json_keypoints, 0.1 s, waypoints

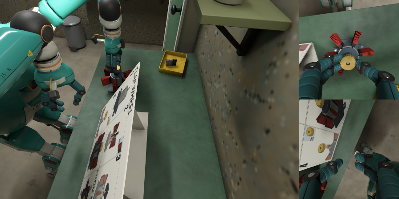R 380 -143 170, -1 0 -100, -87 -48 1, 26, tips 0 -22 145, 12 21 146, -12 21 147. L 460 112 119, 0 -1 -100, 8 100 -1, 25, tips 0 21 145, 12 -22 147, -12 -22 146. Base. Camera 644 -435 591, -4 64 -77, 99 13 6
{"right": {"points": [381.0, -142.0, 289.7, 400.4, -131.5, 169.5, 360.2, -153.7, 169.9], "thumb": [0.0, -22.2, 145.3], "index": [11.5, 20.7, 146.2], "middle": [-11.5, 20.9, 146.5]}, "left": {"points": [459.3, 113.1, 238.8, 461.7, 134.9, 118.7, 457.9, 89.9, 118.9], "thumb": [0.0, 20.6, 145.3], "index": [11.5, -21.6, 146.9], "middle": [-11.5, -21.6, 146.5]}, "base": [0.0, 0.0, 0.000]}

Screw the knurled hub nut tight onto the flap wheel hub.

{"right": {"points": [380.8, -141.5, 290.3, 399.7, -131.3, 170.2, 360.5, -153.0, 170.5], "thumb": [0.0, -22.3, 145.3], "index": [11.5, 20.2, 146.4], "middle": [-11.5, 21.0, 146.5]}, "left": {"points": [459.0, 112.7, 237.8, 469.1, 124.5, 117.9, 450.4, 100.8, 117.8], "thumb": [0.0, -3.4, 135.3], "index": [11.5, -0.6, 139.9], "middle": [-11.5, -4.6, 140.5]}, "base": [0.3, 0.0, 0.000]}
